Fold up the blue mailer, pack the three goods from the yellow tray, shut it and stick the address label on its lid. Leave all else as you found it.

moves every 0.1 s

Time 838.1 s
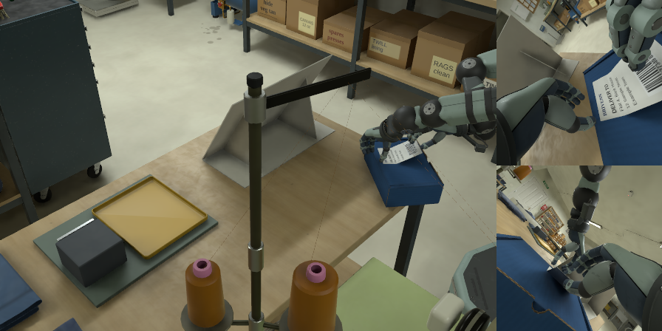C538 R615716555427567490434426491026t514518604i518557605m503556605r489557602e676700628 L589726553499600502544502410035t512485604i518437605m503437605r490437602e660650502

R483465532501500495500t499493500i500505501m500505500r500505500e515506545 L524500508
R479466537500500495500m500504500 L521503507
R478468538500500496500t499496500i500504500m500505500r500504500 L514507504
R478468537501500496500m500503500 L507511501
R485478527501500497500t499502500 L502509500
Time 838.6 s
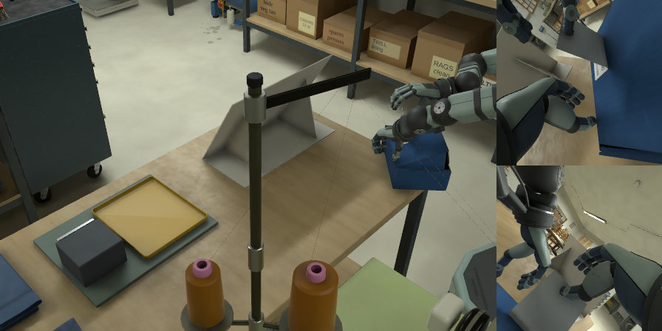C538 R605699573432573491428432490042t513508604i518563605m503563605r489563602e685707644 L598728555499600501544502410035t512485604i518437605m503437605r490437602e661646499

R493491514t499504500 L501504500i500499500m500499500r500499500
Rt499505500 L502495500t500502500i500497500m500497500r500497500
Rt500505500 L502486501
Rt501504500 L509485501t500503500
L519491503t500502500
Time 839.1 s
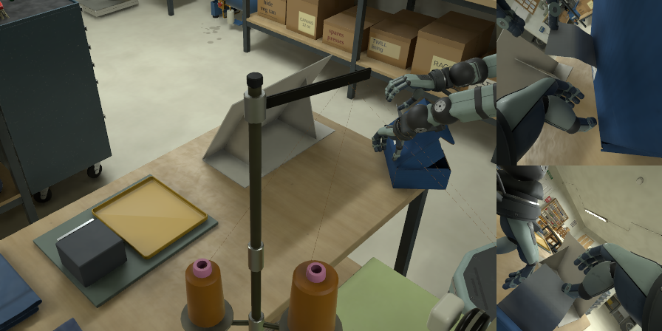C538 R603697576434574491426433490037t512514604i518563605m503563605r489563602e686709643 L599726556499600501544502410040t512487604i518434605m503434605r490434602e662643499

L523499503t500501500
L521504502
L515509501500500499500t502500500
L508514501t503500500
L503512500t504500501
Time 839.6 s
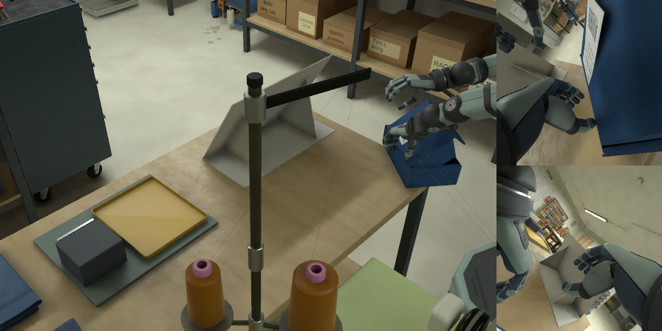C538 R603697576433574491427433490036t513515604i518563605m503563605r489563602e686709643 L607727557499600502543502410040t511487604i518434605m503434605r490434602e664640497

L502507500
hold
Lt504500501
hold
Lt505499500
hold
Lt505499500
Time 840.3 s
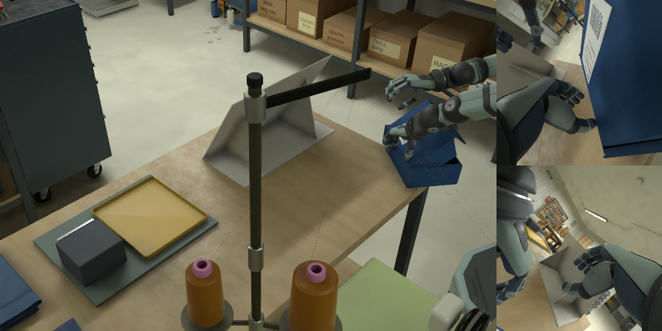C538 R603697576433574491427433490036t513515604i518563605m503563605r489563602e686709643 L607728557499600501543501410041t511488604i518434605m503434605r490434602e664640497

Lt505499500
R499500500 Lt506499501
hold
R500499501 Lt506498501
hold
hold
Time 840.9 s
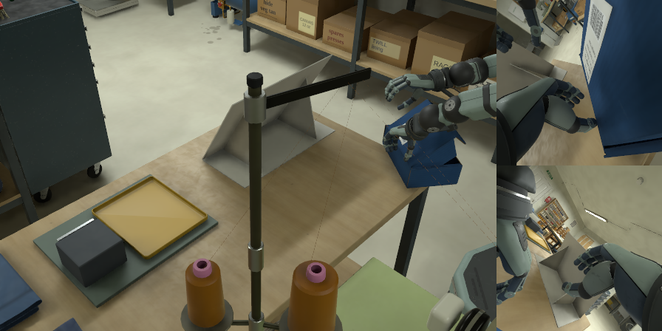C538 R603697576433574491427433490036t513515604i518563605m503563605r489563602e686710643 L607727557499600501543501410041t512487605i518434605m503434605r490434602e664640497

R501499518505493500500t500499500i500501500m500501500r500502500e511509510 Lt506498500
R501499537510487501500t500498500i500502500m500502500r500503500e518501529
R502500549513485501500m500502500e518482546 Lt506499500
R503499548513484501500i500502500m500502500e516463553
R504499546513484501500t500498500i500502500m500502500r500502500e519456551
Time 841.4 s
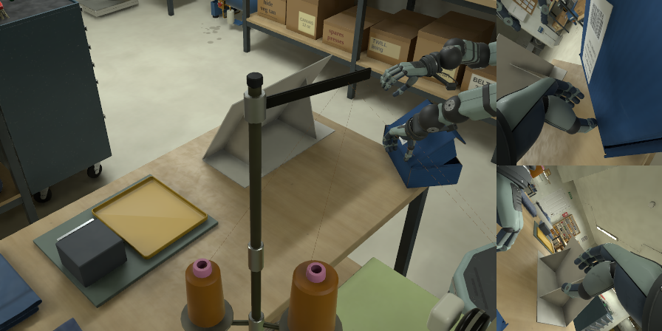C538 R604697595435575490433437461040t513513604i518566605m503566605r489566602e694704659 L607727557499600501543501410041t512488604i518434605m503434605r490434602e664640497

R505501545513484500500e522455545
R511506538513484500500t500498500i500502500m500502500r500502500e525464536
R518513532512484500500e527476528 Lt506497500
R522517527512484501500t500498500i500502500m500502500r500502500e527487521
R523518525512484501500 L503507499
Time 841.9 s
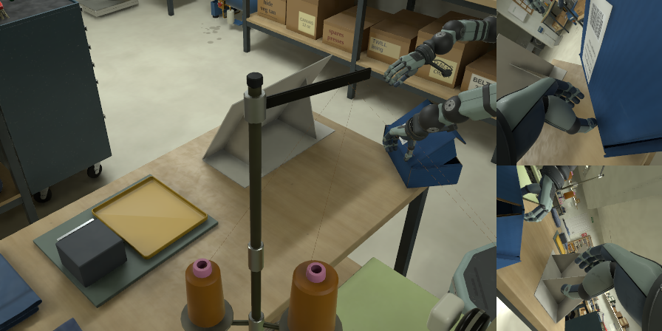C538 R612702614437577490448449431045t512511604i518568605m503568605r489569602e708688678 L607728557499600501543501410041t512488604i518434605m503434605r490434602e664640497

R523518524513484501500t500497500i500503500m500502500r500503500 Lt507497501
R524519524513484500500t500499500i500501500m500501500r500501500
R528521518513484500500t500497500i500503500m500503500r500502500
R532523512512484500500t500499500i500501500m500501500r500501500
R536525506512484501500t500497500i500503500m500503500r500503500
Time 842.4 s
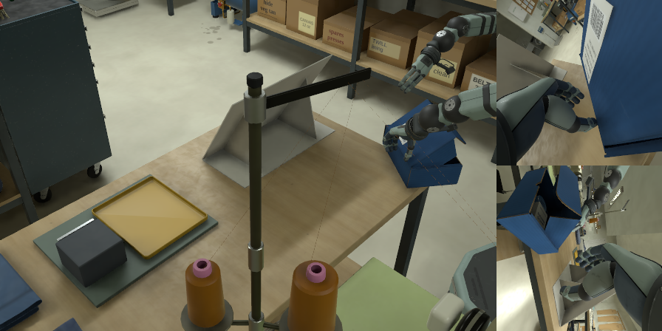C538 R624712623439579490469465412050t512508604i518571605m503571605r489571602e720683684 L607727557499600501543501410041t512487605i518434605m503434605r490434602e664640497

R537525503513484501500t500499500i500501500m500501500r500501500 Lt507497500
R538525502513484500500t500497500i500503500m500503500r500503500
R538526500513484500500t500499500i500501500m500501500r500501500
R535525492512484500500t500497500i500503500m500503500r500503500e509501502
R533525482512484500500t500499500i500501500m500501500r500501500e499506499
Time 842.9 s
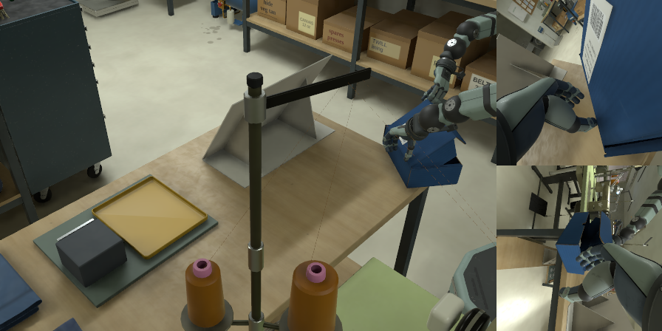C538 R645727622441580491499488401057t512505604i518574605m503574605r489575602e729680687 L607727557499600501543501410040t512487605i518434605m503434605r490434602e664641497

R530525472513484500500t500496500i500503500m500503500r500503500e489510496
R527524464513484501500t500499500i500501500m500501500r500501500 Lt507497499
R520519456511486501500t500497500i500503500m500503500r500503500
R512512450510487500500t500499500i500501500m500501500r500501500
R505507446509489500500t500497500i500502500m500502500r500502500
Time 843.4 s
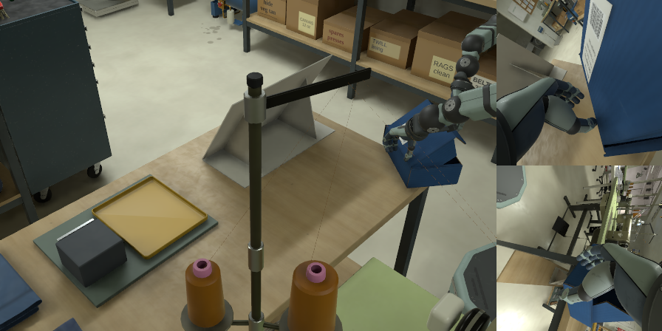C538 R655737601443582492525509404062t512502604i518577605m503577605r489577602e717687682 L607728556499600501543501410040t513487604i518434605m503434605r490434602e664641497

R501504445508490500500t500499500i500501500e445515466
R498502450506493500500t500498500i500501500m500502500r500502500e451512465
R495500458503496500500e462509469 Lt506497501
R494500467501498500500e471506472 Lt506497501
R492499473
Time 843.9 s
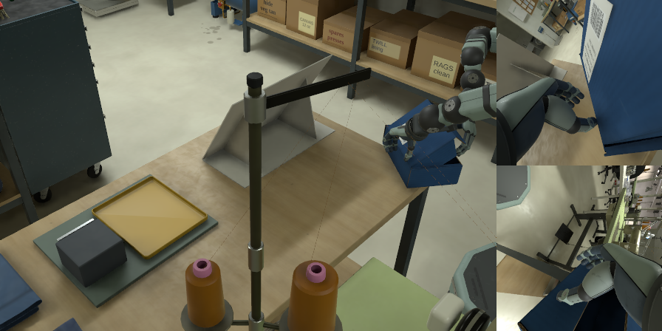C538 R653738579443582493534516407066t512500604i518578605m503579605r489579602e694692666 L607727556499600501543501410040t513487604i518434605m503434605r490434602e664640497

R489499482
R487499490
R492500496
hold
hold
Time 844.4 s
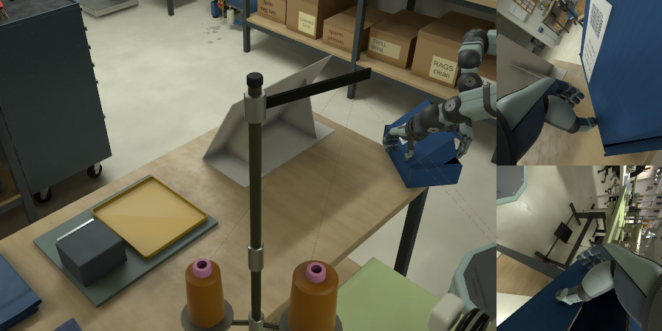C538 R649738575443582493534516407066t514500604i518578605m503579605r489579602e689692661 L607727556499600501543501410040t513487604i518434605m503434605r490434602e664640497

R495500499 L500507500
R491500498 L497507499
R487501497t496501500 L492507497t505498500
R483501496 L488507496
R480501495t494503501 L484507495
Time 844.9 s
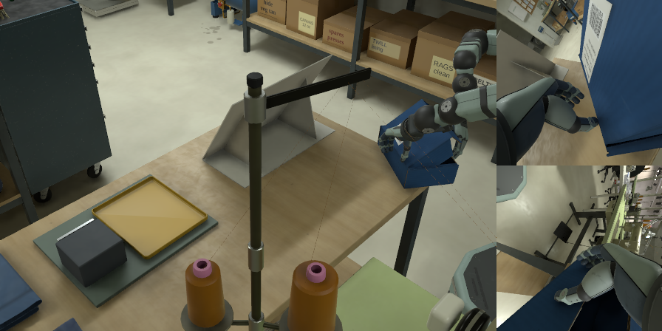C538 R645738574443582493534516407067t515498604i518578605m503579605r491579602e687692659 L603727556499600501544501410041t515488605i518434605m503434605r490434602e663643498

R479500494e492501489 L483507495t503497500
R477500494t494503500r498500501e492501488 L481506494
R476500493e491500487 L480505494t502496500
R474500493t497503500i500499500m500499500e490497486 L478502494t501496500
R474500493t499507501i500496501m500498500e489497484 L478498494
